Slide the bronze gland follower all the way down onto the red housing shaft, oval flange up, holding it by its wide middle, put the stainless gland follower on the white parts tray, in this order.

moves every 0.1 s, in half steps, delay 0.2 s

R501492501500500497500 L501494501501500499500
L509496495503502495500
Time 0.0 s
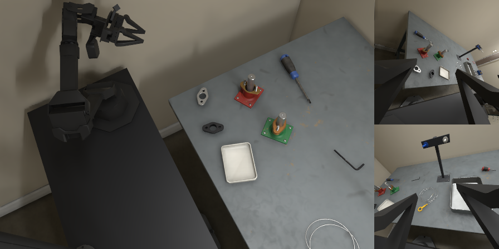C565 R557695209569545557562504422066 L454695411589543486507457410066

L519500486505506490500
L540510476504514480500
L559520467497522473500
L575530455491526468500
L587534442482528471500
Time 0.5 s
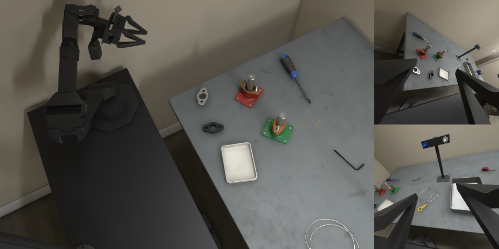C565 R557695209569545557562504422066 L457696410591539484501458409066

L596538434479526479500
L602542428478520487500
L605542429483512496500
L608540432487504503500
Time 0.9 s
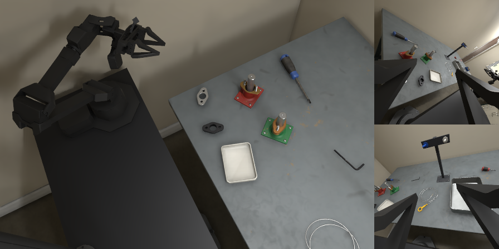C565 R557695209569545557562504422066 L471702401591524467481452414066

L613542432496496511500
L618546431502488517500
L620544431513482521500
L617544434518476524500
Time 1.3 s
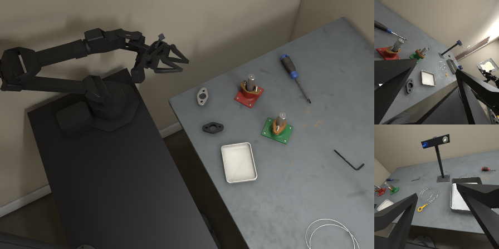C565 R557695209569545557562504422066 L487711389589525463480447418066

L604538443521474521500
L576520459516480512500
hold
hold
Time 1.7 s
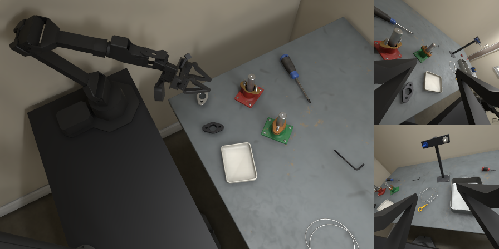C565 R557695209569545557562504422066 L504721379588541476498452412066

L514480498
L510478496
hold
hold
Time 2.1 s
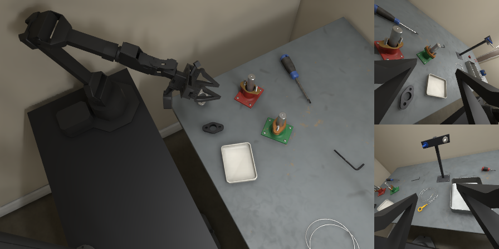C565 R557695209569545557562504422066 L507722378588543480501456410066

L535480482506494495500
L561482470512486495500
L597490449520470498500
L617502434527456506500
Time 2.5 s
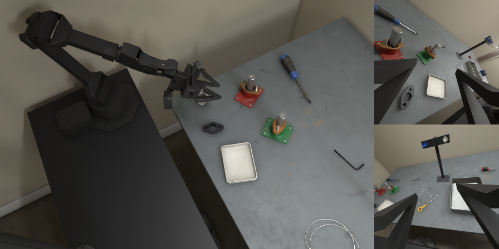C565 R557695209569545557562504422066 L509722378588543482503457410066

L628520424532442515500
L624538420532434525500
L608552423529432533500
L594560428522434537500
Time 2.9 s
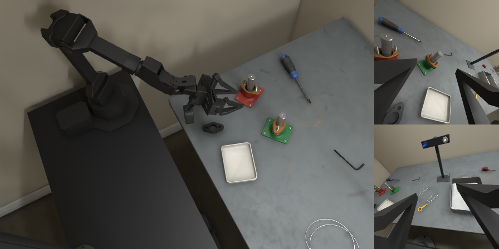C565 R557695209569545557562504422066 L527725369587548510526473407066

L578554434512438535500
L567544440503442527500
L562536464497450518500
L561534491494462511500
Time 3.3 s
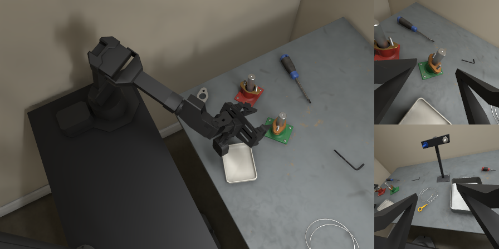C565 R557695209569545557562504422066 L542737358565561545560495420066

L554534516494474502500
L546532537
L534518539
L524500524498496494500
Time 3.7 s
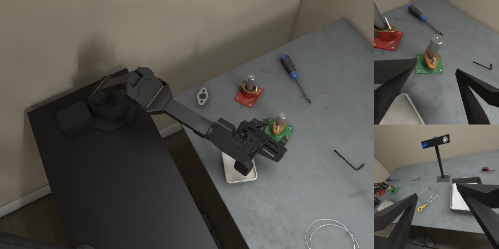C565 R557695209569545557562504422066 L550746355550566556575500434066

hold
hold
hold
L512482505499502496500
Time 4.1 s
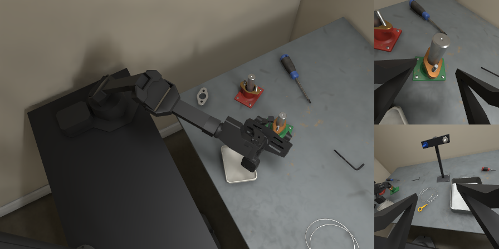C565 R557695209569545557562504422066 L553751360548566557577500436066

L516492515500504497500
L524504527503504497500
L529516539504502499500
L529514539
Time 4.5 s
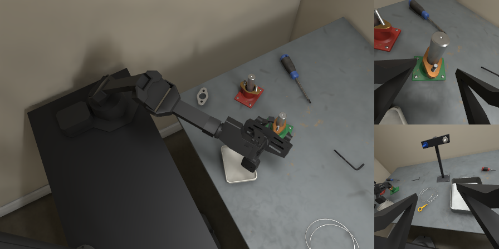C565 R557695209569545557562504422066 L554751360549566557576500435066

L527504527500502497500
hold
L517476504498502491460
L511476501499500493460
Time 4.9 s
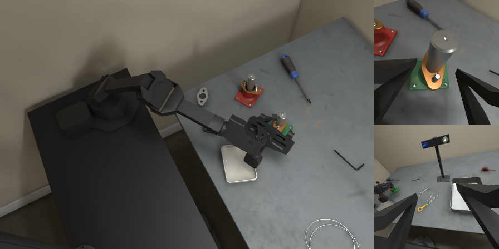C565 R557695209569545557562504422066 L557756365548566558576503435066

L508476501499500493460
L516474491498504491490
L516474491498504491490
L516474491498504491490
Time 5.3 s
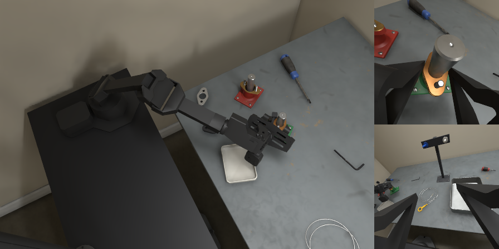C565 R557695209569545557562504422066 L556757367546566559576503436041

hold
hold
hold
hold
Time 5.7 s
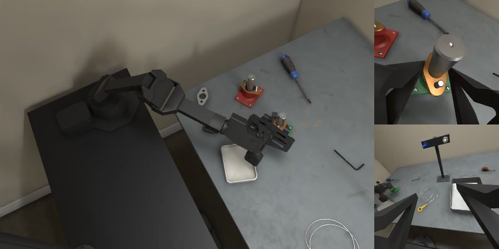C565 R557695209569545557562504422066 L556757367546566559577503436041

L510476494499502493517
L507476493498502494500
L504470489
L500462484496502493500
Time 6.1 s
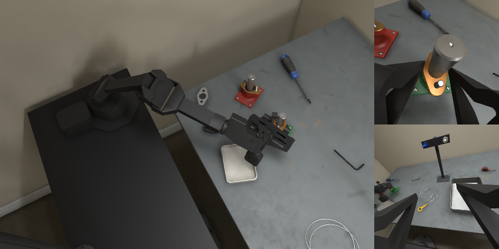C565 R558695209569545557562504422066 L556757366547566559576503435057

L500464482496504493500
L500466482
L501466486496504493500
L502462490
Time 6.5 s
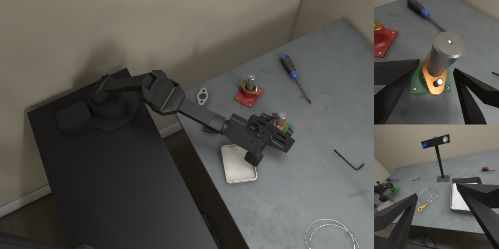C565 R557695209569545557562504422066 L556757365547566558576504435058

hold
hold
hold
L504454499
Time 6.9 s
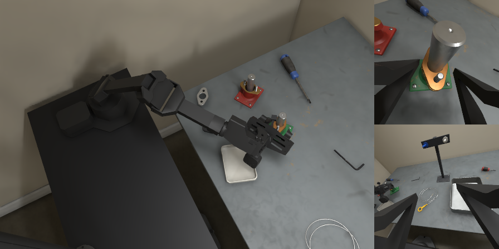C565 R557695209569545557562504422066 L556758365547567558575504434058

L504454504
L505454506496498490500
L507452507496498490460
L507450507496498490460
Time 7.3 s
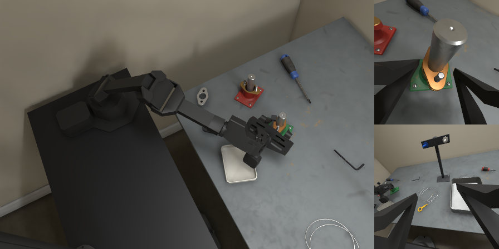C565 R557695209569545557562504422066 L555759365547567557575504434058

L508452506496498490460
L511450504496500490490
L511450504496500490490
L511450504496500490490
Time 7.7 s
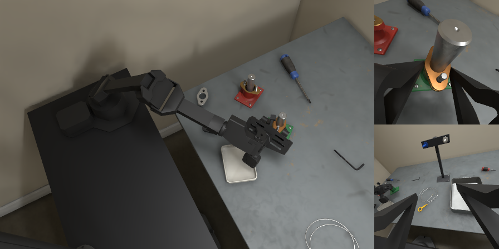C565 R557695209569545557562504422066 L555759365547567558575504434043

hold
hold
hold
hold
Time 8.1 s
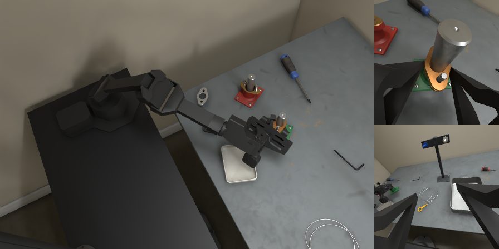C565 R557695209569545557562504422066 L555759365547567558575504434043

L506468498498500494500
hold
hold
hold
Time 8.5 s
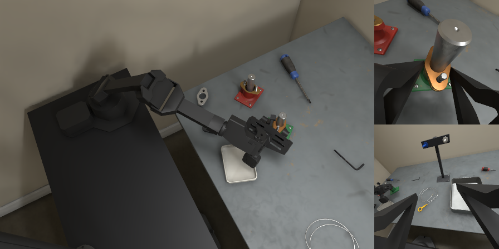C565 R557695209569545557562504422066 L555759365547567558575504434043

hold
hold
hold
hold
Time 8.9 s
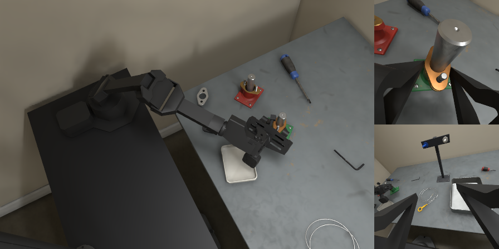C565 R557695209569545557562504422066 L555759365547567558575504434043

L506468498498500494510
L506468498498500494508
hold
hold
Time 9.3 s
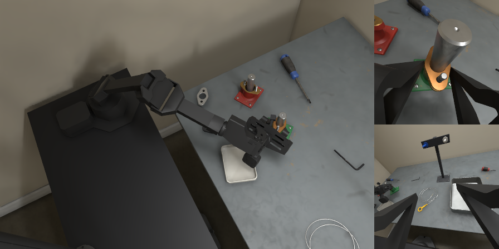C565 R557695209569545557562504422066 L555759365547567558575504434052

L508466501
L509460508498500491500
L510452515496498490500
L513448518495498488500
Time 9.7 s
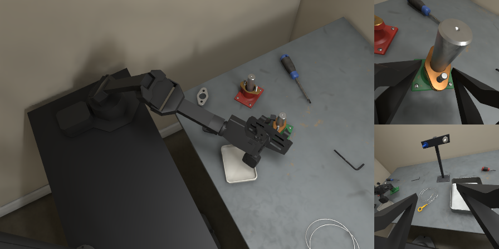C565 R557695209569545557562504422066 L555759365546567558575504435051

L514446519
L513444515497498487500
L511446509
hold
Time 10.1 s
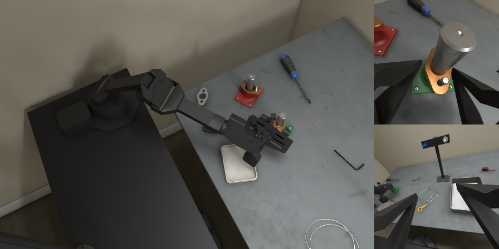C565 R557695209569545557562504422066 L556759367547567558576504435051

hold
L507444499495500488500
L509442495
L510438494494500487500
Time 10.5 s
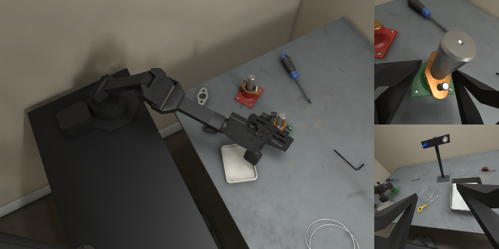C565 R557695209569545557562504422066 L556758368547566558576503435051

L509440492494500487460
L509438492494500487460
L509438492495500488460
L507440496495500488490
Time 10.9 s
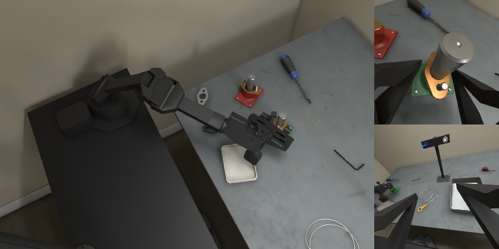C565 R558695209569545557562504422066 L557758367548566557575502434041

L507440496495500488490
L507440496495500488490
hold
hold
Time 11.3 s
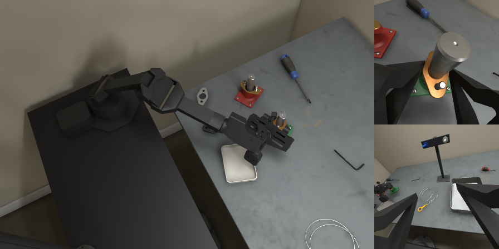C565 R557695209569545557562504422066 L556758367548566557575502434041

hold
hold
L507434493
L507426493495502488500
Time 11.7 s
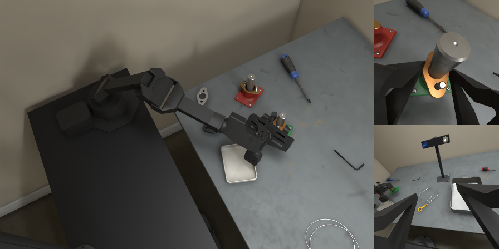C565 R557695209569545557562504422066 L556758367548566557575502434041

L507414493
L506402495
L506388495
L506378495
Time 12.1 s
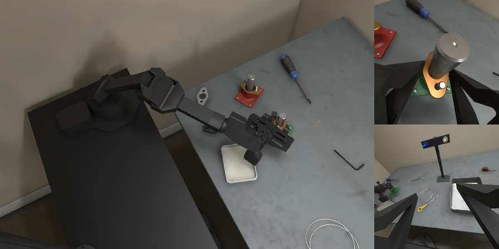C565 R557695209569545557562504422066 L556757367548567557575502434041

L504372496
L503368497
L501360499
L499352501
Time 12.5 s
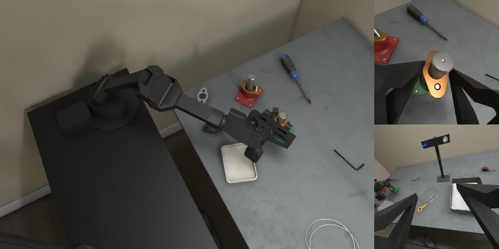C565 R557695209569545557562504422066 L556749367548567557575503434041

L497354505499502487500
L495362512504506486500
L496370525511516482500
L498378537517528474500
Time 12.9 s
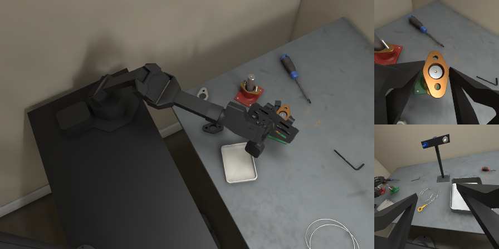C565 R557695209569545557562504422066 L556738367549566557574503433041

L494402545523544472500
L491420553526558472500
L485430559525566470500
L481438560520574471500
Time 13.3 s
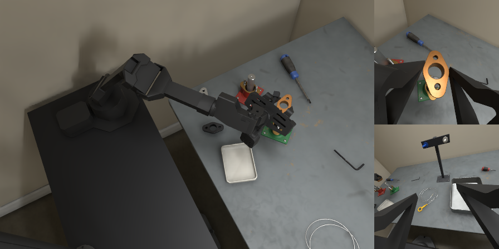C565 R557695209569545557562504422066 L555728371562557554562506422041

L475444557516576475500
L471448552511580479500
L467450550507578483500
L464452550502578487500
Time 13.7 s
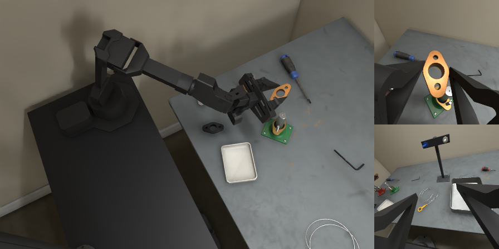C565 R557695209569545557562504422066 L553725379584544531529511405041

L463456549502576493500
L462462547501574499500
L464474547504572507500
L467484548505570514500
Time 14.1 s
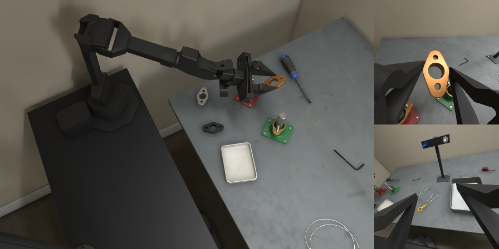C565 R557695209569545557562504422066 L549723387591541494488512401041

L467484550507570520500
L471488552510568523500
L468498552512564529500
L467506550515558529500
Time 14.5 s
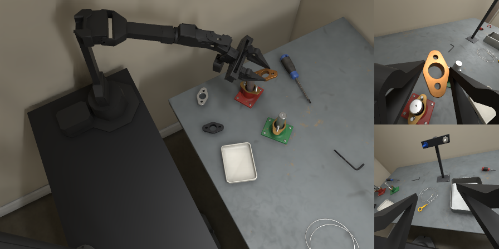C565 R557695209569545557562504422066 L543724394577551462451510413041

L473510542513546523500
L482512532510532515500
L490514519507518507500
L495512510504508502500
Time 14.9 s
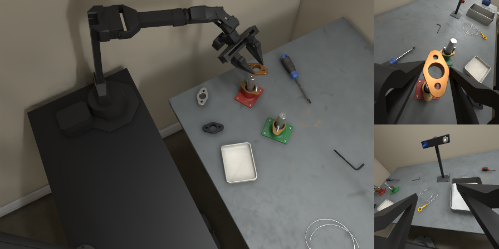C565 R557695209569545557562504422066 L538729402552565445426503433041

L501504504
hold
L503492503499500496500
hold
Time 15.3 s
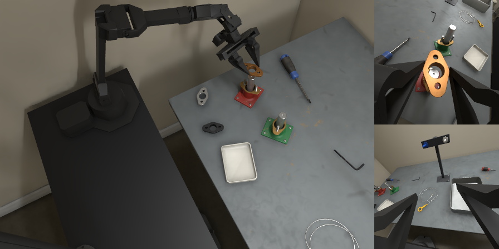C565 R557695209569545557562504422066 L536733403547568444422502437041

hold
hold
L501498499
L500510494500500494500
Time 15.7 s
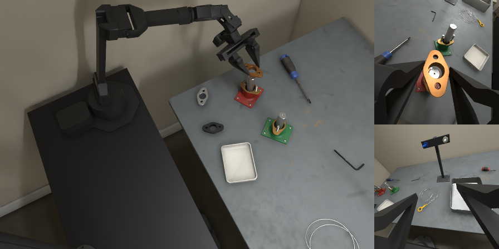C565 R557695209569545557562504422066 L536734403547568444422502437041

L500512494
L500508494
L502500493
L503498495
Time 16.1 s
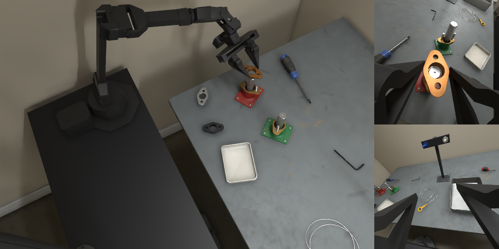C565 R557695209569545557562504422066 L536737403547568444422502437041

L503498497
L504500502
L503504497
L505510493
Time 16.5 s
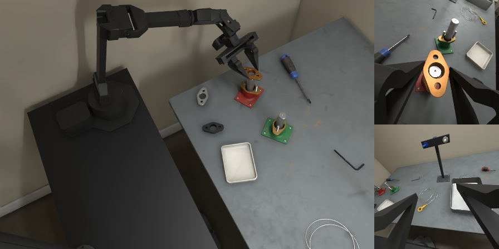C565 R557695209569545557562504422066 L536738403548568444422503437041

L503516492
L504516496
L504504496
hold
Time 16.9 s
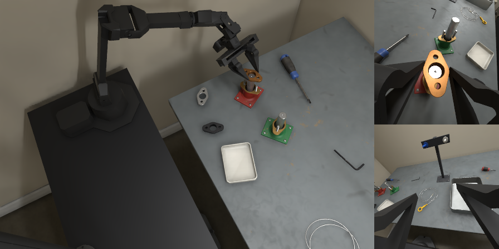C565 R557695209569545557562504422066 L536741402547568444422502437041

hold
hold
L503498497500502497500
L501508499503502497500
